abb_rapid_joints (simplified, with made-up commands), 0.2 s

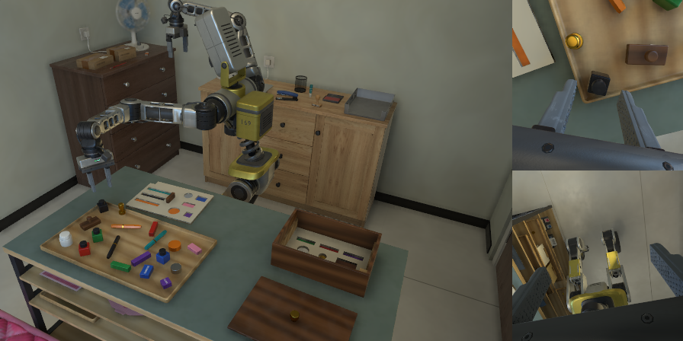R joints 156 15 -126 72 -29 103 -137, 390 -103 1246, 0 0 -100, 0 -100 0, 110. L joints 91 16 82 90 83 92 45, 244 616 949, -12 6 -99, 47 88 0, 46. Torso joints 358. Base. Camera -738 1478 1747, 35 -79 -51, -90 -42 4
T_ROB_R: MoveAbsJ [155.6,15.1,-125.7,71.7,-29.1,103.3,-137.0], v10, fine, tool0;
T_ROB_R: g_MoveTo 110.0;
T_ROB_L: MoveAbsJ [90.8,16.0,82.3,90.2,83.4,91.8,45.4], v10, fine, tool0;
T_ROB_L: g_MoveTo 46.0;
Set_torso [357.6];
Set_base [0.0,0.0,0.0];

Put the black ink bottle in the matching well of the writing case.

T_ROB_R: MoveAbsJ [155.7,15.1,-125.7,71.8,-29.1,103.3,-137.0], v10, fine, tool0;
T_ROB_L: MoveAbsJ [87.8,15.2,86.2,88.9,86.5,89.0,48.1], v200, fine, tool0;
